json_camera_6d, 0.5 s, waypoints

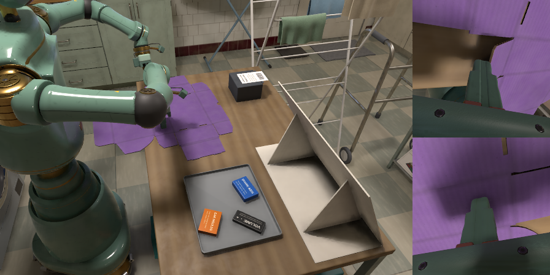R -161 -48 1102, 1 74 67, 34 63 -70, 0. L -246 -232 1263, 16 95 28, 28 23 -93, 0. Base. Camera 726, 0 -74 -68
{"right": {"position": [-0.161, -0.048, 1.102], "rotation": [0.941, -0.233, 0.244, 0.337, 0.630, -0.700], "gripper": 0.000}, "left": {"position": [-0.246, -0.232, 1.263], "rotation": [0.948, -0.223, 0.225, 0.276, 0.233, -0.933], "gripper": 0.000}, "base": [0.000, 0.000, 0.000]}

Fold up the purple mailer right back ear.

{"right": {"position": [-0.162, -0.044, 1.107], "rotation": [0.942, -0.229, 0.247, 0.337, 0.637, -0.694], "gripper": 0.000}, "left": {"position": [-0.228, -0.204, 1.216], "rotation": [0.949, -0.219, 0.227, 0.251, 0.086, -0.964], "gripper": 0.000}, "base": [0.000, 0.000, -0.001]}
